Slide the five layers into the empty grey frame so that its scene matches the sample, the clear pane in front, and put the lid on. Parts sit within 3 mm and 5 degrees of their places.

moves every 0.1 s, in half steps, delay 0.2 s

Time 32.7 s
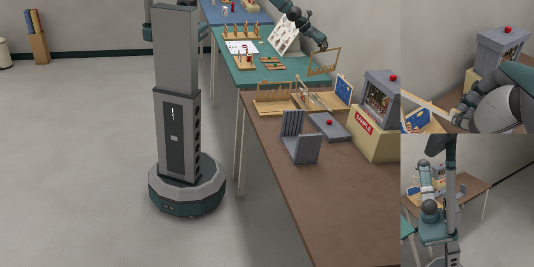C532 R660655700545584530554501416000t517540624i522553624m508552622e547572735

R560502550498490499500
R536502532498494499500
R516500516
hold
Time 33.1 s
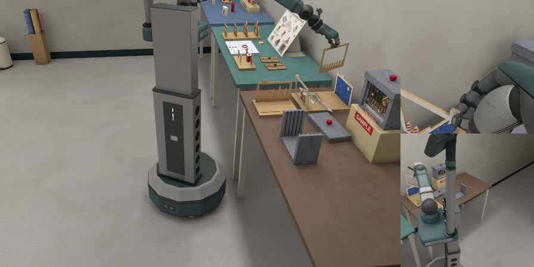C532 R676656712543584533561500421000t517540624i522553624m508552622e554583739

hold
hold
B497500500
R500500500 B489500501
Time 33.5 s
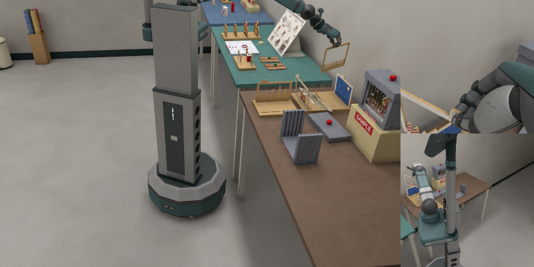C532 R677656713543584533562499422000t517540624i522553624m508552622e554583739

B476500503
B463500505
B452500507
B444499508
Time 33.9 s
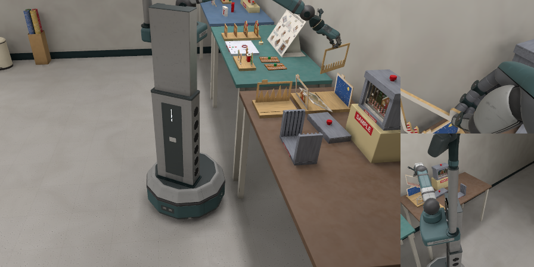C532 R674656706543584533562499422000t517540624i522553624m508552622e551583731

R499500502500500500500 B438499509
B434499508
B433499506
B434499506
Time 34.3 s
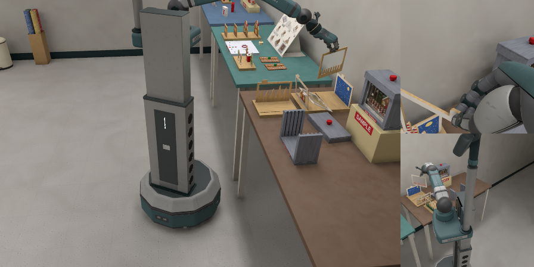C532 R664656688542584534564499423000t517540624i522553624m508552622e541583711

B439500505
B445500504
B454500505
B465500505
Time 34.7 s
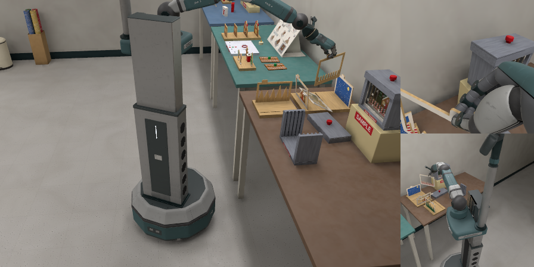C532 R654656667542584535565499424000t517540624i522553624m508552622e531583688

B477500503
B489500501
R502500504 B496500501
B495500502
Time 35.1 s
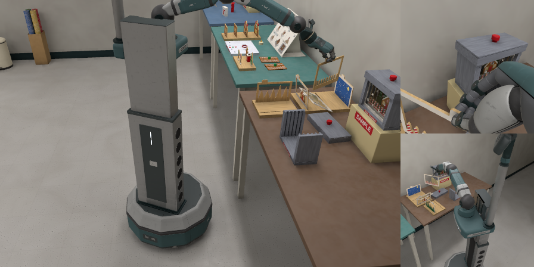C532 R651656659541584536566499425000t517540624i522553624m508552622e527583679

B490500505
B485500508
B480500511
B475499513
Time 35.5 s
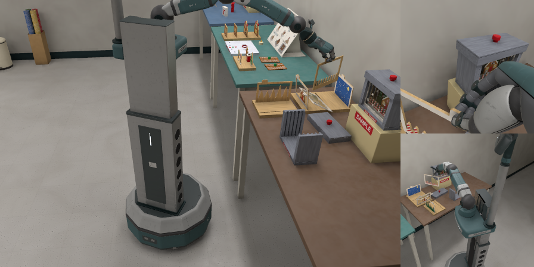C532 R650656658541584536567499426000t517540624i522553624m508552622e526583677

B471499516
B467499517
B463499518
B458499521
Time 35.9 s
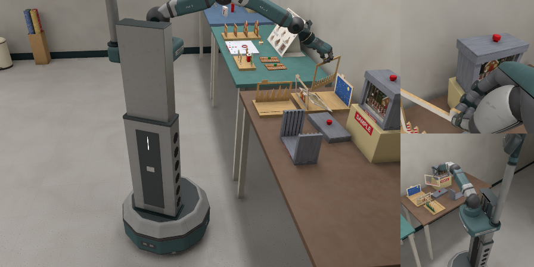C532 R647656657539584538570499429000t517540624i522553624m508552622e522583669

B454499524
R500500500 B450499526
R500500500 B447498528
B444498530
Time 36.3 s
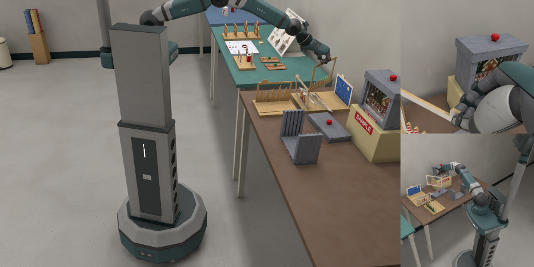C532 R642656653537584540575499434000t517540624i522553624m508552622e516583657

B441498531
B438498532
B435498534
B432498535
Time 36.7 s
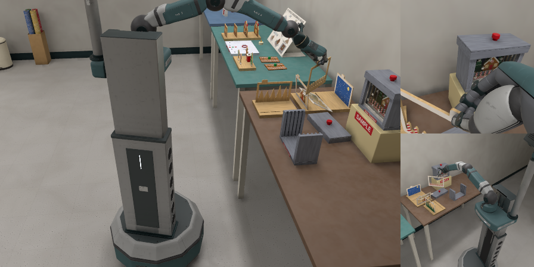C532 R635656648532584544581499442000t517540624i522553624m508552622e511583641

B429497537
B428497539
B426497539
B425497538
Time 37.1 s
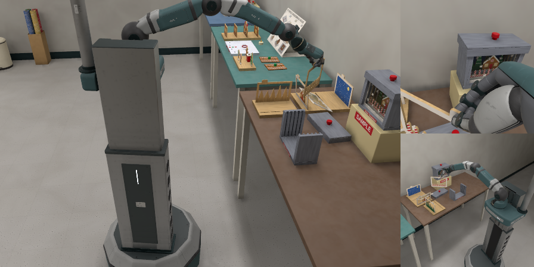C532 R628656641527584547587499451000t517540624i522553624m508552622e505583621

B423497540
B422497540
R498500501 B422497540
B422497541
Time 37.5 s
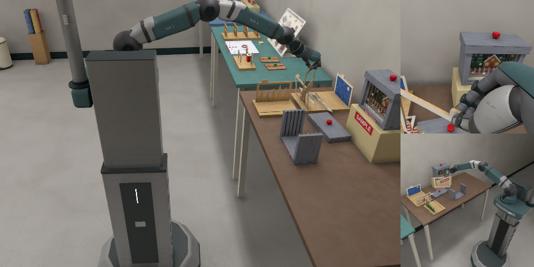C532 R623656633522584550592499460000t517540624i522553624m508552622e503583598

B421497542
B421497542
R502498499 B421497541
B422497541
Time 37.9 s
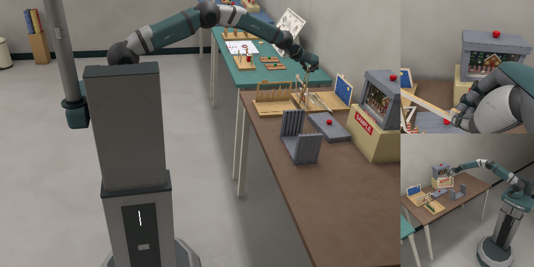C532 R617656624516584552596499472000t517540624i522553624m508552622e502583574

B423497541
B424497540
B426497538
B428497538
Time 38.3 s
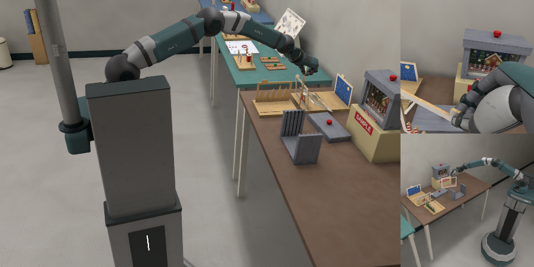C532 R613656615509584554599499484000t517540624i522553624m508552622e505583551

B430497537
B432497535
B435497533
B437497532
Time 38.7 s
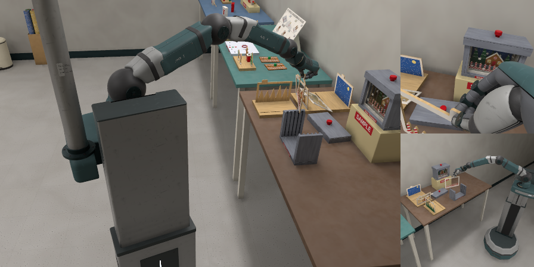C532 R610656606503584555600499495000t517540624i522553624m508552622e509583531

B440498530
B443498527
B447498526
B451498525
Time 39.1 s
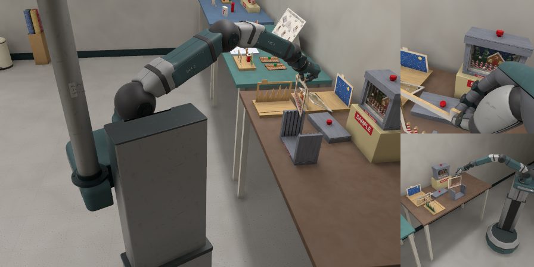C532 R608656598498584555600499504000t517540624i522553624m508552622e515583514

R500500500 B455499521
B458499518
B462499517
R500500500 B466499516
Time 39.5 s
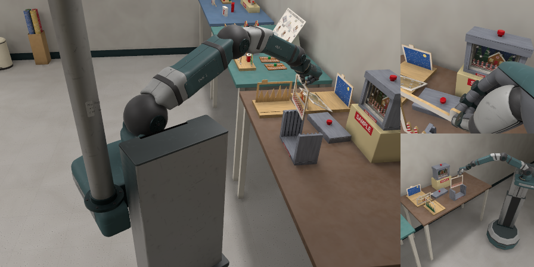C532 R608656591494584554599499511000t517540624i522553624m508552622e521583501

B471499512
B475500510
B480500507
B485500506
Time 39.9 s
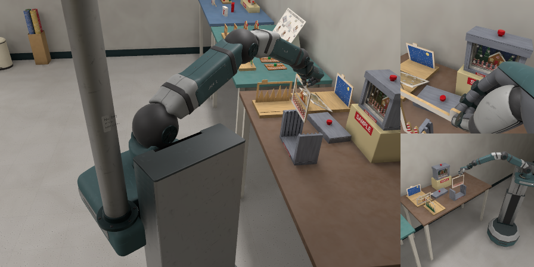C532 R607656587492584554599499516000t517540624i522553624m508552622e525583493

B489500506
B494500504
hold
hold
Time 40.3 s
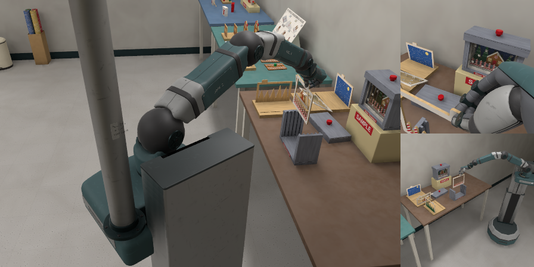C532 R608656585491584554599499517000t517540624i522553624m508552622e527583489

hold
R496514498496496498500 B500500500
R494526495494494497500
R496536498494496499500
